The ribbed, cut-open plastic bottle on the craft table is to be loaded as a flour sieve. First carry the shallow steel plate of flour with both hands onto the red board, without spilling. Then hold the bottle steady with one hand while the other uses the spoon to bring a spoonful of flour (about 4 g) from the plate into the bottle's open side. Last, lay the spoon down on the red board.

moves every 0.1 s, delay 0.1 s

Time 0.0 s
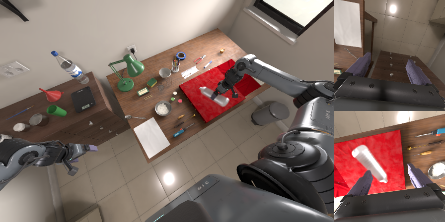C569 R592678349500600500414500449094e631584292 L391661249500600500414500449094e377562183

hold
B500498500
B500491499
B500482498
B500474497
B500466495
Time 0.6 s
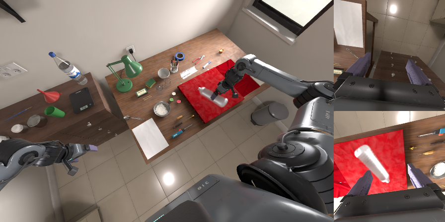C569 R592678348500600500414500449094e630584292 L391660249500600500414500449094e375562182

B500458494
B501451494
B501446494
B501441493
B501437492
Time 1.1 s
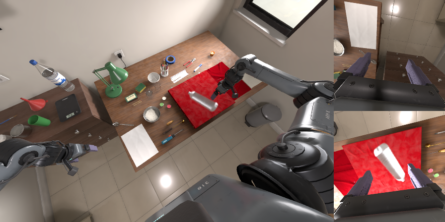C569 R592678349500600500414500449094e628584291 L391660249500600500414500449094e374562181

B502434491
B503432491
B503431491
B502431492
B502432492
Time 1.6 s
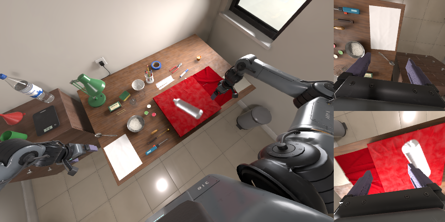C569 R592678349500600500414500449094e628584291 L391660249500600500414500449094e373562181

B502435492
B502439492
B502444493
B502449494
B502455494
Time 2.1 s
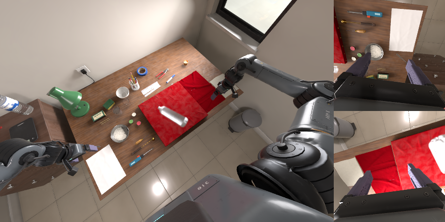C569 R592678349500600500414500449094e629584291 L391661249500600500414500449094e374562181

B502462495
B501469496
B501477497
B501486498
hold
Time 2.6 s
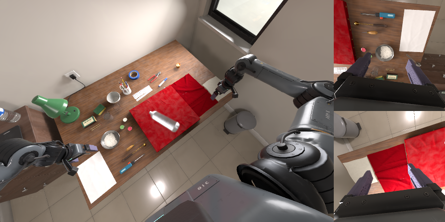C569 R593678349500600500414500449094e630584292 L391661249500600500414500449094e376562183

hold
hold
hold
hold
hold
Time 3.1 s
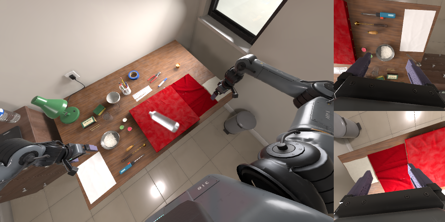C569 R592678349500600500414500449094e631584292 L391661249500600500414500449094e377562183

hold
R491499497500500501500
R481497493500501502494 L499500501
R466496489499501502500 L497499501501500499500
R455494485499501503490e491504509 L495499502501501498494
R450493483499501504500e490500511 L493498502502501498500
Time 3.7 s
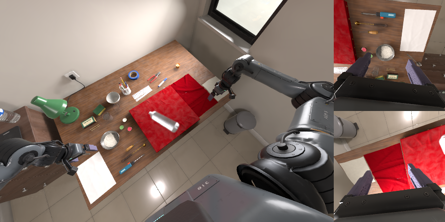C569 R584677346498600500413498450094e630586293 L390660249501600501414501449094e377562183

R451492484499502504496e489502511 L494498504502500498490
R449494482499502505500e485505513 L492498504502500498500
R448494482499501505495e483503515 L490498505503501497495
R449493483499501504500e481503516 L489497505503501496500
R449492483499502504496e478501518 L488497505503501496494
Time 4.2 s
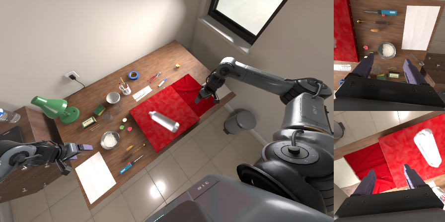C569 R556673336490599498412490453075e623588300 L386659251505600504413507451079e376562181

R449493483499502505500e477499518 L488497505504501497500
R449493483499501505495e475502517 L488498505504501496495
R449493482499501504500e472501518 L488497505503501496500
R448493483499501504496e469503517 L487497506503501496495
R449492483499501504500e467503516 L488497506504501496500
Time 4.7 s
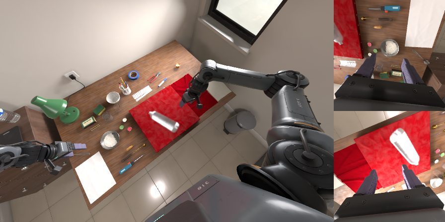C569 R528669327482598497412483455066e609588310 L379658254513599510413516453068e376563178

R450493482499502504496e467501515 L488497505504501496495
R450493482499502505500 L488497505503501497500
R449493483499501505495 L488497505503502497494
R449493483499501504500 L488498505503502496500
R448492483499502504496 L488497505503501496495
